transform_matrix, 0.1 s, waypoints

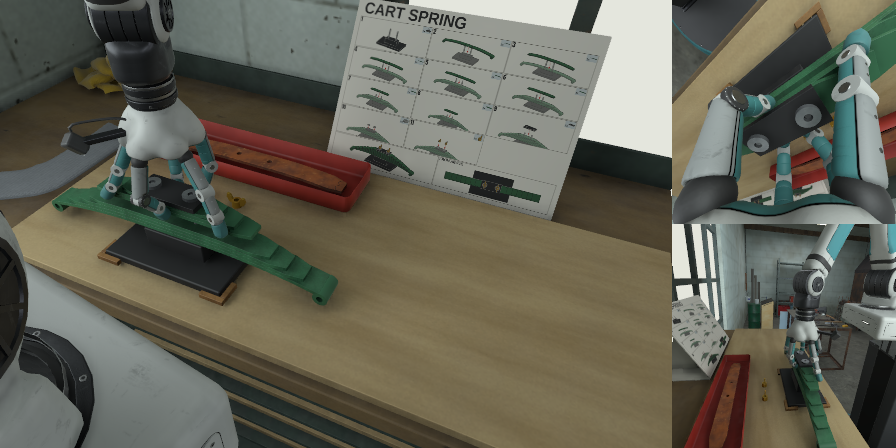R 412 227 113, 0 -1 -100, 99 13 0, 33, tips 0 -30 146, 96 -33 142, 13 17 146, -13 17 146, -91 -31 144. Base. Camera 62 -237 546, 65 38 -66, 52 -85 2
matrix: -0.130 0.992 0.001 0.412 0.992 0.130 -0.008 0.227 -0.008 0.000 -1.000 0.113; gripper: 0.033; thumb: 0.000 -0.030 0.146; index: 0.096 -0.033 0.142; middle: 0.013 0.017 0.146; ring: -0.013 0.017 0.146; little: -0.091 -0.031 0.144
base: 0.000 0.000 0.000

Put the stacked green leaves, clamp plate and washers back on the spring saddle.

matrix: -0.138 0.990 -0.005 0.412 0.990 0.138 0.000 0.227 0.001 -0.004 -1.000 0.114; gripper: 0.017; thumb: 0.000 -0.001 0.128; index: 0.100 -0.032 0.140; middle: 0.017 -0.006 0.136; ring: -0.017 -0.008 0.135; little: -0.090 -0.030 0.145
